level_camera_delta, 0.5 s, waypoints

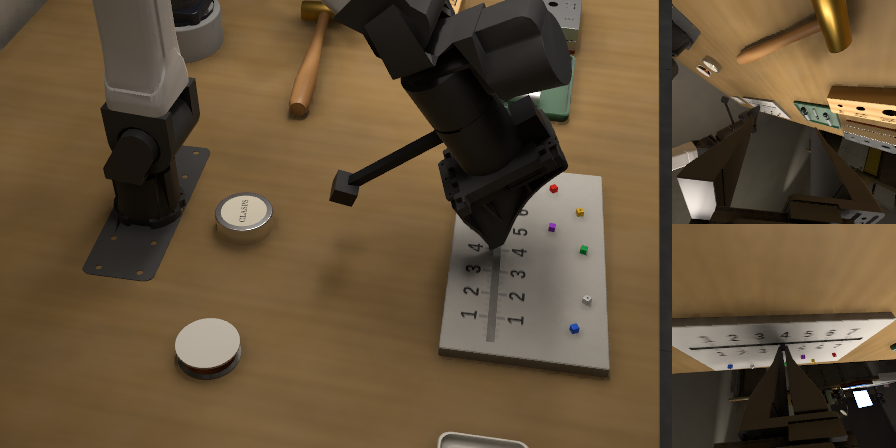R 136 593 625, 53 85 3, -7 0 100, 5. L 21 501 1018, 25 64 -73, 78 31 54, 75. Camera 624, -1 68 73, 100 1 0

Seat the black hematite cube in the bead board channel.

R504491503499525487497
